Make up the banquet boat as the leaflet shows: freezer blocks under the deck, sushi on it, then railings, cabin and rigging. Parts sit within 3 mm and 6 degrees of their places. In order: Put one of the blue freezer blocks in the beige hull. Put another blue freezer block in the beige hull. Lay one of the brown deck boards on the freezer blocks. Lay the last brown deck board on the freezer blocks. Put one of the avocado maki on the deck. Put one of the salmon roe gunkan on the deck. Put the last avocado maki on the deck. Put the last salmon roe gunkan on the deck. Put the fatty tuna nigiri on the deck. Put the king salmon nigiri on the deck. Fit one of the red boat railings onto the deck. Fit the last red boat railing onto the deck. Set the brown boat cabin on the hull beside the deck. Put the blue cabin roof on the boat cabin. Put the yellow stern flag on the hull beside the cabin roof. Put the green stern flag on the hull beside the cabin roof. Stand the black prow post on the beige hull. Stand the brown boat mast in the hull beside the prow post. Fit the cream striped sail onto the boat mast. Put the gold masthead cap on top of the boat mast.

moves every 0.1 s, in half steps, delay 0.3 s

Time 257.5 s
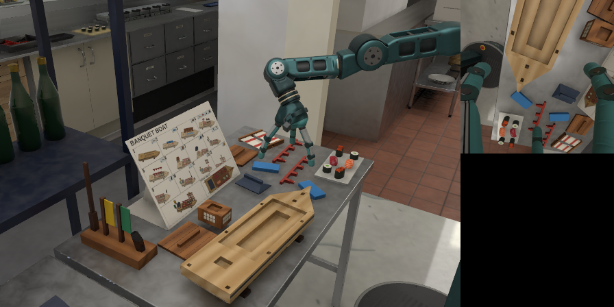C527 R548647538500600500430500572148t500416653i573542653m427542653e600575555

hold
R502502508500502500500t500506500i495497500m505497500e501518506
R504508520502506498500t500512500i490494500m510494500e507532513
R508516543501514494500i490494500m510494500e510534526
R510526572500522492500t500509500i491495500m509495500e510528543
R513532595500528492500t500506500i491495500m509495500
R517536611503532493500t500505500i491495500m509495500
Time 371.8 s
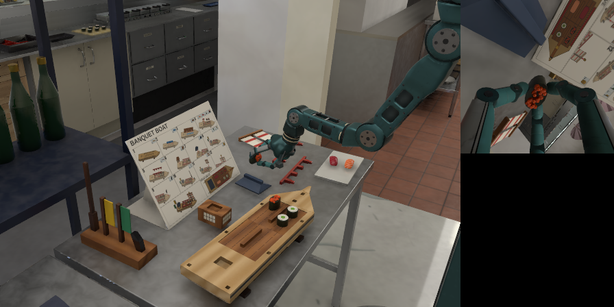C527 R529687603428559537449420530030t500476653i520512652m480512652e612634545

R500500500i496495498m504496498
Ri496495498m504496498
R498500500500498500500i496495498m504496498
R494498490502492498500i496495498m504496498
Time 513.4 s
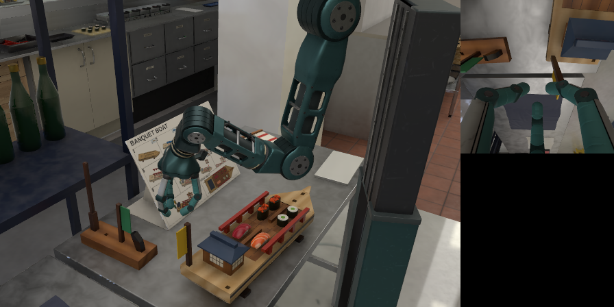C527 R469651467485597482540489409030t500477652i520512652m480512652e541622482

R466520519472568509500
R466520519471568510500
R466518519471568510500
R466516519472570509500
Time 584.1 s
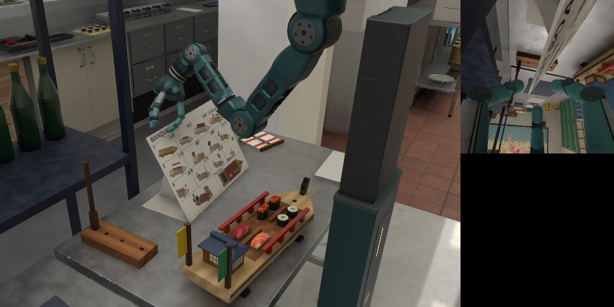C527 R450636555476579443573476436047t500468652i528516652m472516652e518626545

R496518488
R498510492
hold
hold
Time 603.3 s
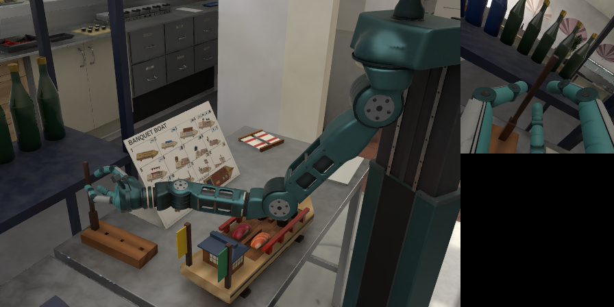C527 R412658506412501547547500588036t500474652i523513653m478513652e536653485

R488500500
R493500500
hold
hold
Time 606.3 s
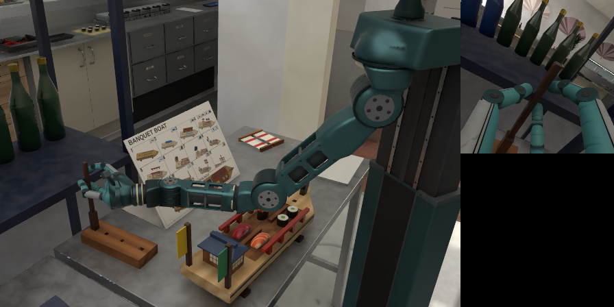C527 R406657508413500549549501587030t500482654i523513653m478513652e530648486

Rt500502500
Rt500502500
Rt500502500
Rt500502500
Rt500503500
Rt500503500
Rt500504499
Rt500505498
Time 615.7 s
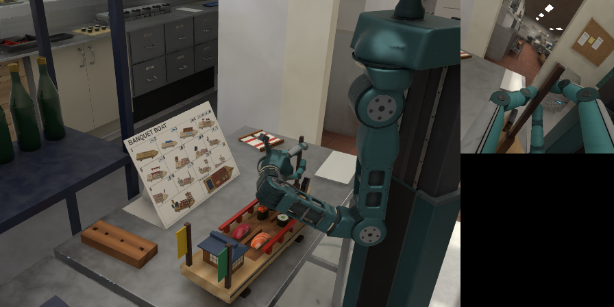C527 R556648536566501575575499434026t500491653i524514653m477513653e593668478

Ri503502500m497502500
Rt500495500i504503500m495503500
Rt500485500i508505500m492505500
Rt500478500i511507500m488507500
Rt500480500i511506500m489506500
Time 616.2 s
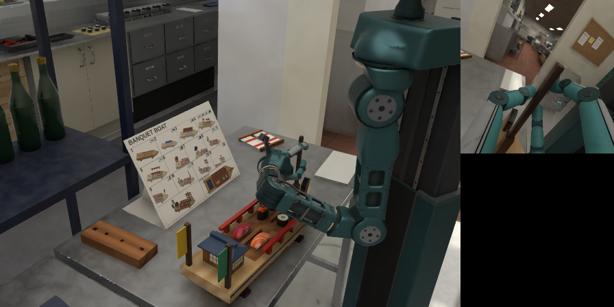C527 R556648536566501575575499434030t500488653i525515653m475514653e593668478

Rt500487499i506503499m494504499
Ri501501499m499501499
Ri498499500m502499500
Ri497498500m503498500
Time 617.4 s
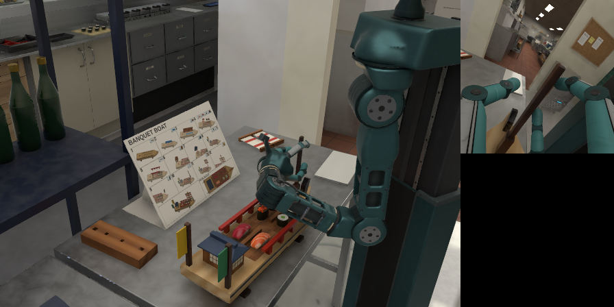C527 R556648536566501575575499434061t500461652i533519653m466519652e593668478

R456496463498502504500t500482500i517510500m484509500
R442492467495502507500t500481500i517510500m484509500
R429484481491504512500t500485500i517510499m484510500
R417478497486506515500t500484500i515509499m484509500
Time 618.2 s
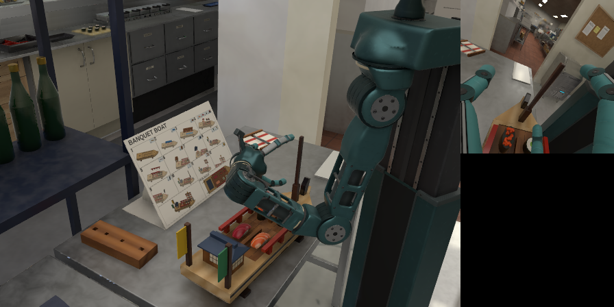C527 R534644527568514572573501431146t500420653i570541652m429541653e570667477

R396456537465490520500
R397456538464486518500t500501500
R398454540463480516500
R400454539460474514500
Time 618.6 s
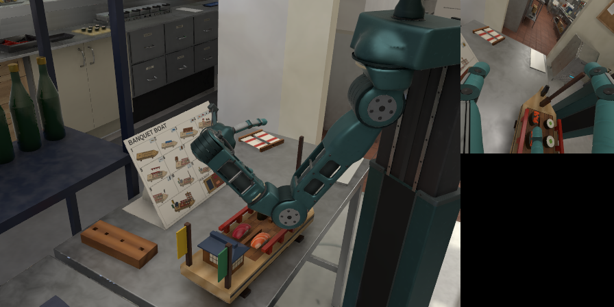C527 R512636533563540566573497432148t500415653i573542652m427542653e542657480

R403454540459468512500
R406454538460464511500
R413456534461458509500
R420456530461454509500
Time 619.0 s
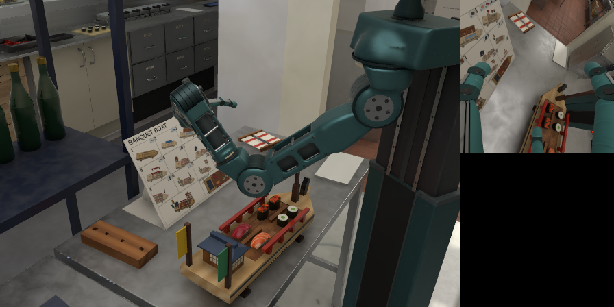C527 R489627542548564560583487446148t500415653i573542653m427542653e521639489

R428458528463452508500
R436458525465448507500
R446458519466446508500
R454458513465444511500
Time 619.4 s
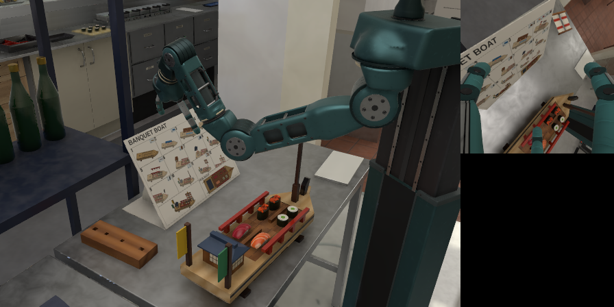C527 R470617549527582550596481479148t500415653i573542653m427542653e511620501

R464462509468448512500
R473466506473454513500
R483476503479466512500
R488486500486478508500
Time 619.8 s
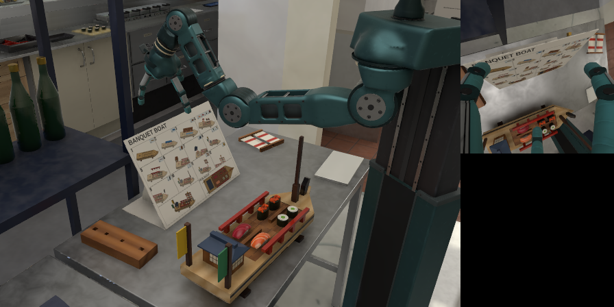C527 R458608552506594534596486523148t500415653i573542653m427542653e510603515

R495494499493488504500
hold
hold
hold
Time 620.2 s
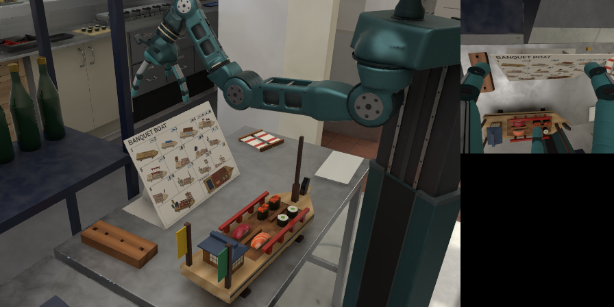C527 R454603553493597521589496545148t500415653i573542653m427542653e512594523

hold
B499500501
B493500505
B484500510
B474500516
B465499521
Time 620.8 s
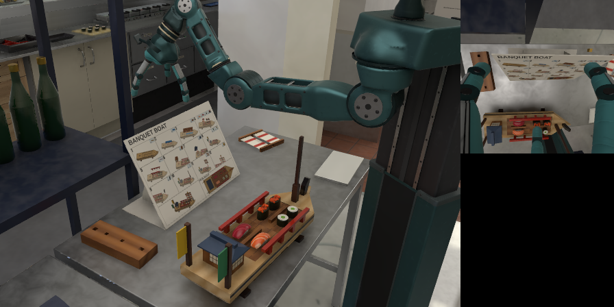C527 R454603552493598521589497545148t500415653i573542653m427542653e513594524

R507496501 B457499527
B450499530
B444498533
B438498537
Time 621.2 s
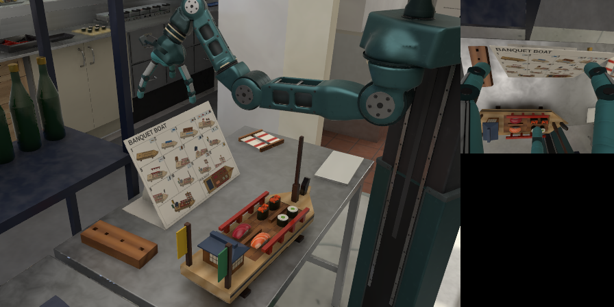C527 R460603550492598521587497549148t500415653i573542653m427542653e520594525

B434498538
B432498540
B431497542
B431497542
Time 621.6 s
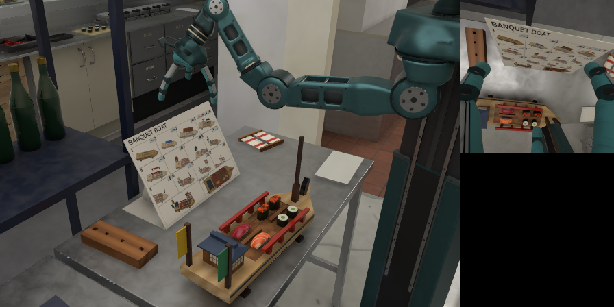C527 R475603547490598520582497558148t500415653i573542653m427542653e538594528

B433497539
B437498537
B441498534
B446498532
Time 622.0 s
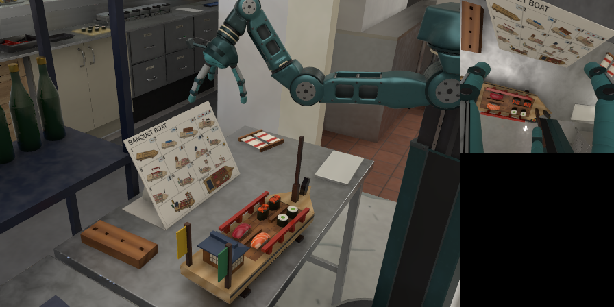C527 R495603546487598518574497568148t500415653i573542653m427542653e559594535

B453498528
B460499523
B469499517
R496502500 B478499512
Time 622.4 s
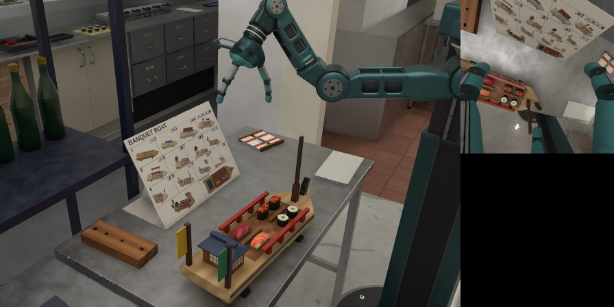C527 R512603548485598517566497575148t500415653i573542653m427542653e577594543

B487499507
B496500500
B500500491
B501500480
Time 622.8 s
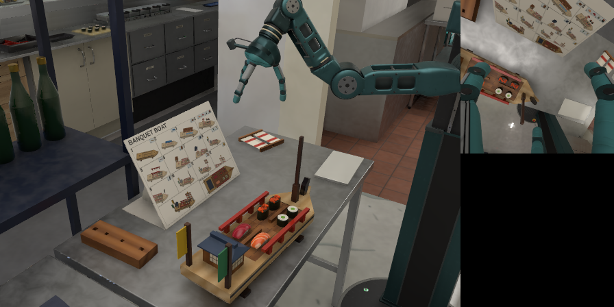C527 R521603550484598516561497579148t500415653i573542653m427542653e586594548

B500500467
B500500455
R503498508 B500500445
B500500437
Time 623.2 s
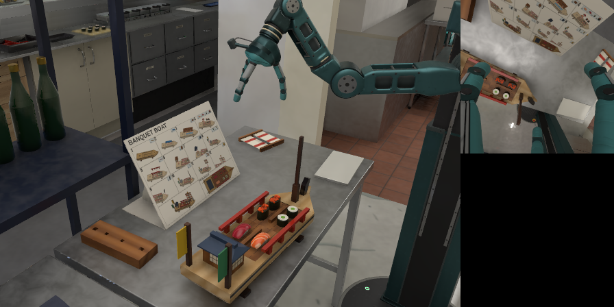C527 R521603554485597516563497577148t500415653i573542653m427542653e587594552

B500500431
B500500427
R500500500500502500500 B500500424
R501500502 B500500423
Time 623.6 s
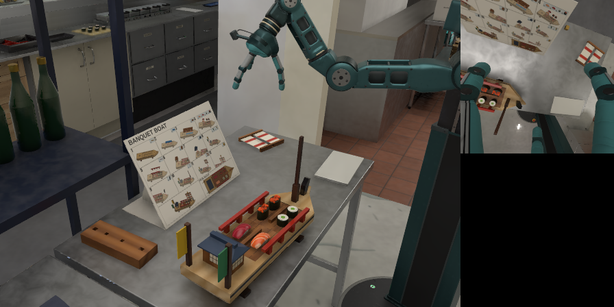C527 R524603581488598518575497566148t500415653i573542653m427542653e587594568

B500500425
B500500429
B500500435
B500500443
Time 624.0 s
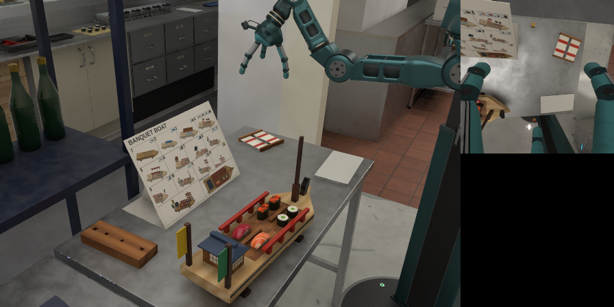C527 R534603616493598521588497547148t500415653i573542653m427542653e593594589

B500500453
B500500463
R499500496 B500500475
B500500487
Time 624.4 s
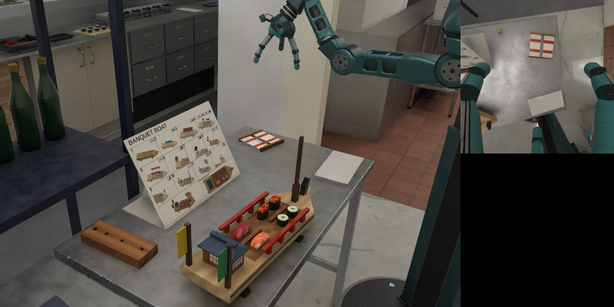C527 R549603645497598522596497528148t500415653i573542653m427542653e601594606

R496500496500498500500 B504499494
B514499490
B528499480
R494502500 B541499471
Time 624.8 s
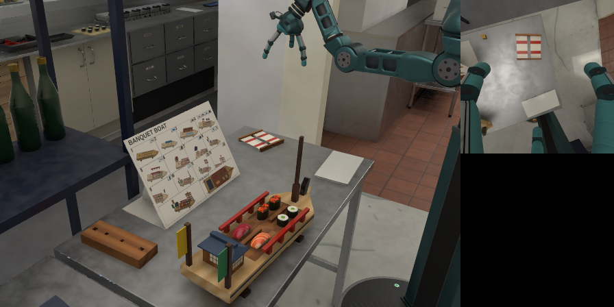C527 R557603655498598522598497520148t500415653i573542653m427542653e606594613

B552498464
B558498459
R496502502 B560497457
B558497457
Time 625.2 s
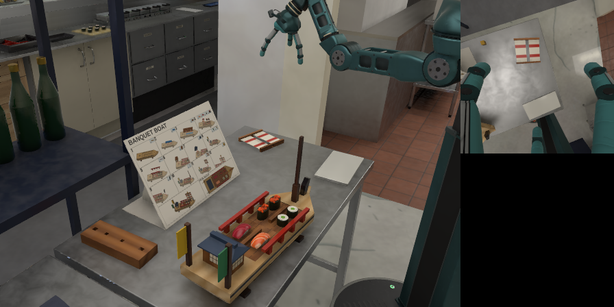C527 R553602661499598522599498515148t500415653i573542653m427542653e599594615

B553498461
B545498468
B534499475
B519499487
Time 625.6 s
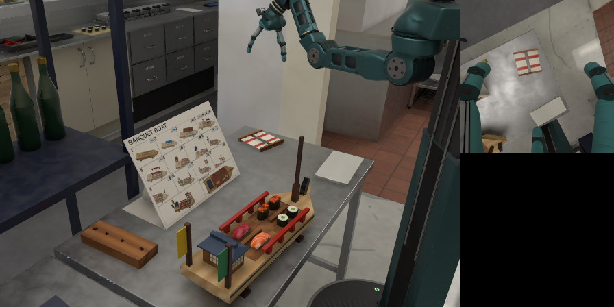C527 R542603673503598522600497502148t500415653i573542653m427542653e582594622

R505496496
R509496496
hold
hold
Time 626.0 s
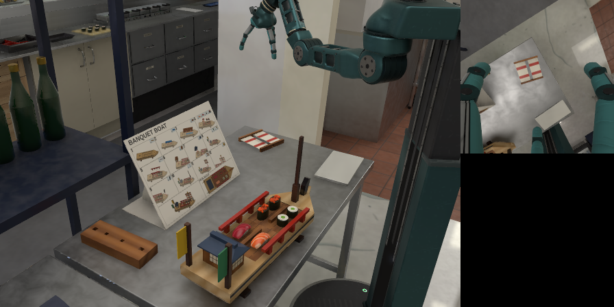C527 R535604682505598521600497494148t500415653i573542653m427542653e573594627

hold
hold
hold
hold
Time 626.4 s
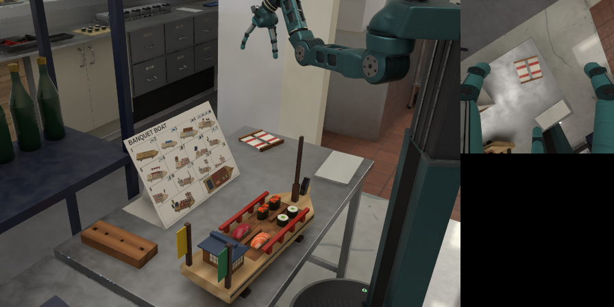C527 R537603681504598522600497494148t500415653i573542653m427542653e573594627

hold
hold
R497514501498500499500
R497530501496502500500
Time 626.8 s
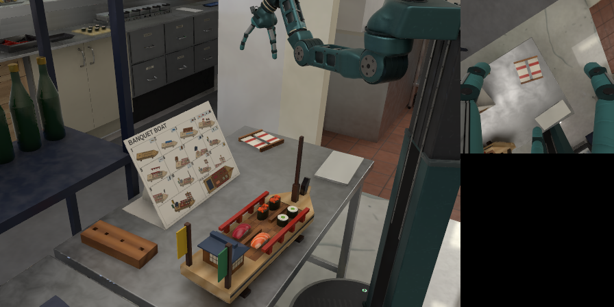C527 R537603681504598522600497494148t500415653i573542653m427542653e573594627

R500556500494504499500
R501578498491506500500
R499600497489508499500
R499616497487510499500
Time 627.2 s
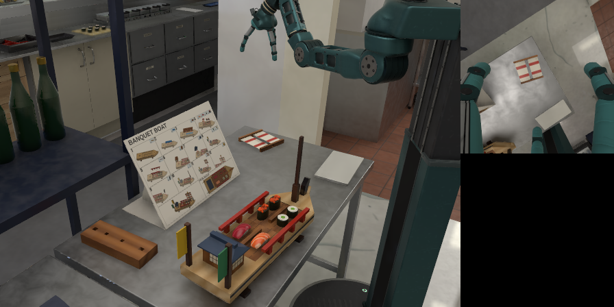C527 R537606681504598520600497494148t500415653i573542653m427542653e573596627

R500622496488512500500
R503622495490512501500
R504622493492512502500
R503620490494512503500
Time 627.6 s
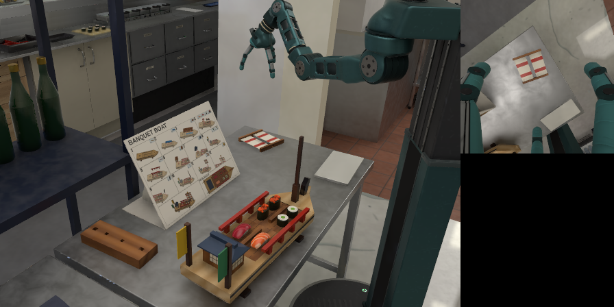C527 R537627681506599511599495488148t500415653i573542653m427542653e575608624

R504620489494512506500
R504622489494512506500
R506620490496512507500
R507612488499512506500
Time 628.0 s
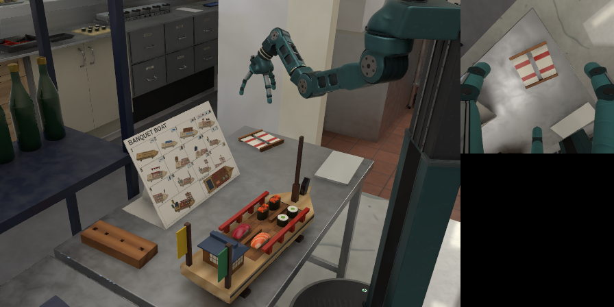C527 R537654679506600504598495479148t500415653i573542653m427542653e578623619

R506588490500508504500
R503560495501504503500
R501534498
R499518497
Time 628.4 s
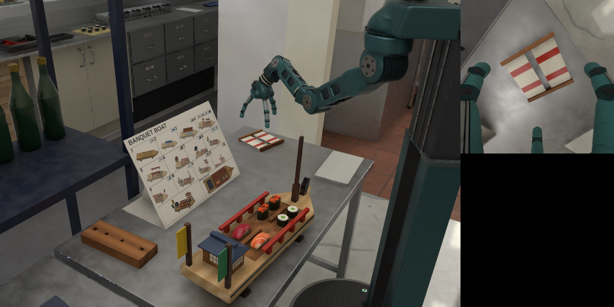C527 R538680676501600500595499470148t500415653i573542653m427542653e582635613

hold
R500500500
hold
hold
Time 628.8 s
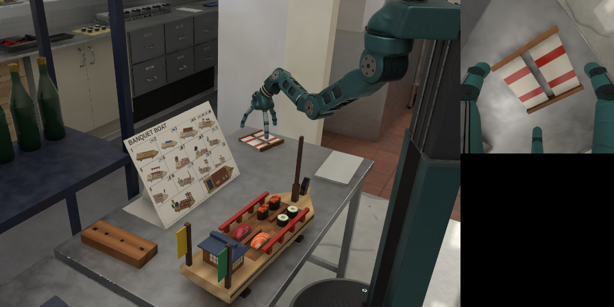C527 R539689676500600500595500468148t500415653i573542653m427542653e584638611

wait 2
Rt500496498i503502498m497502498
Rt500488493i511506494m490506494
Rt500481487i517510488m483510488
Rt500479485i518511487m482511487
Rt500485488i513508489m487508489
Rt500493494i507504494
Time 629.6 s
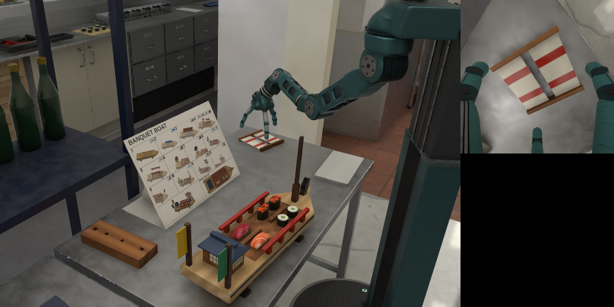C527 R539689676500600500595500469148t500411651i576544651m424544651e584638611

Rt500499498
Rt500501500
Rt500507505i498499501m503498501
R497500498t500507506i492495505m505497503
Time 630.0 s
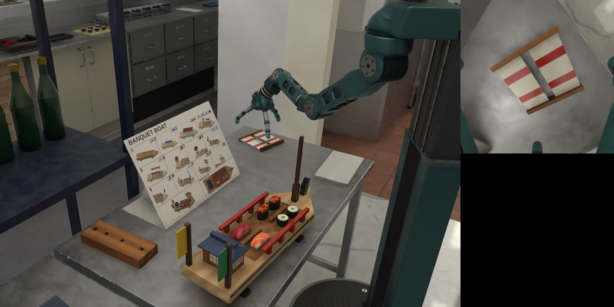C527 R539689676500600500595500469148t500391635i594554638m407554638e584638611

R495502497i490494507m505497503
R493510496t500503503i496497503m505497504
R495518497t500504503i497498502
R497530498t500505503i498499501m504498503
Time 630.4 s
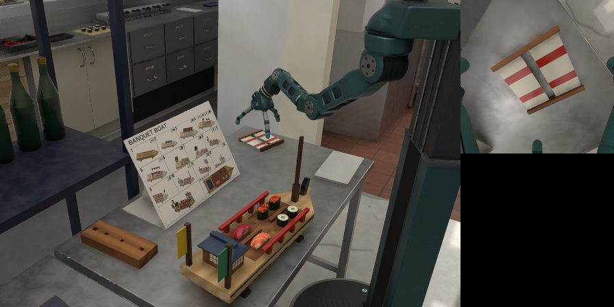C527 R538689675500600500595500469148t500397640i590552640m410552640e583638610

R498540499t500503501i494496504m504498502
R500542500t500501501i499499501m501499501
R500538500t500501500i498499501m503498502
R502530501t500505502i494496503m508495504
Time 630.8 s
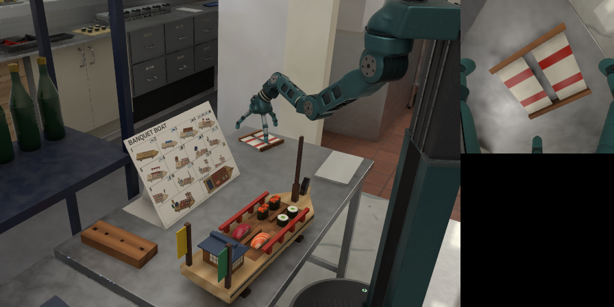C527 R537694675500600500595500469148t500402643i585549643m415549644e583638610

R500522500t500500501i499500500m501500500
R500514500t500502502i496498503m503498502
R500508500t500498500i505503498m495503498
Ri504502498
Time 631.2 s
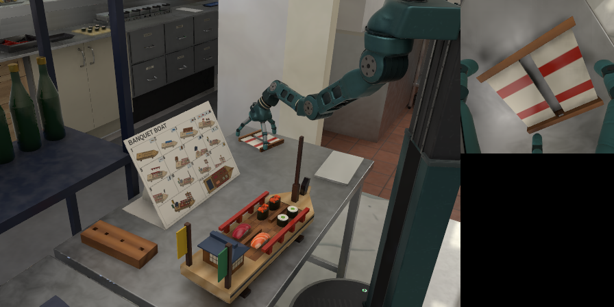C527 R537702675500600500595500469148t500405644i580546646m420546646e583638610

hold
hold
hold
Rt500504503i498499502m503498502
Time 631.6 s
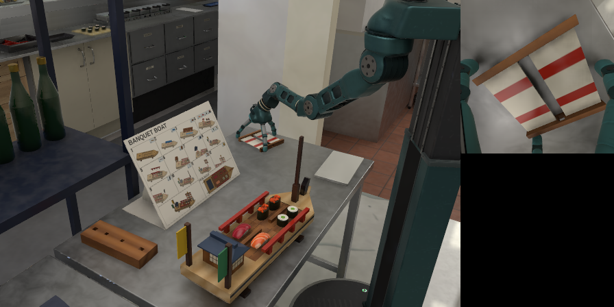C527 R537704675500600500595500469148t500403645i583548645m417548645e583638610

Rt500506504i496498503m505497503
Rt500506504m505497504
Rt500505503i495497504
Ri496498503m503498502
Rt500502501i496498503m505497503
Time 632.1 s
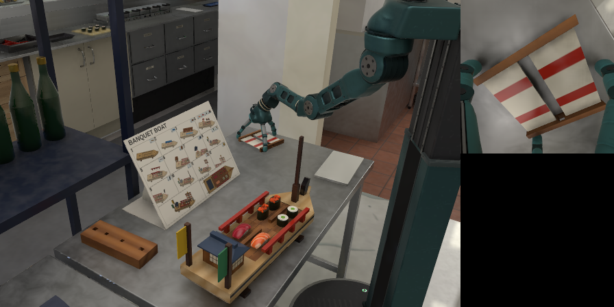C527 R537704675500600500595500469148t500407648i582547646m419547647e583638610

Rt500498498i495497503m501500500
Ri495497503
Rt500501500i497498501m502499501
Rt500507503i492495503m508495504
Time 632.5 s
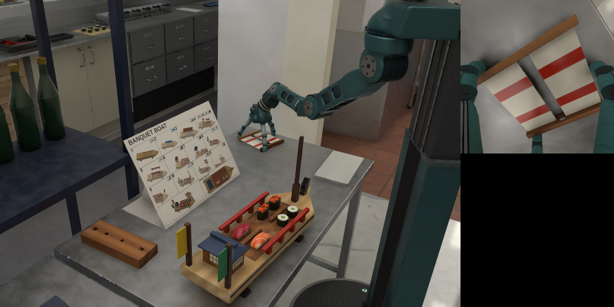C527 R537704675500600500595500469148t500410650i578545650m422545649e583638610

Rt500511505i487493504m514492506
Rt500512505i485491505m516491506
Rt500511504
R500498500i487493504
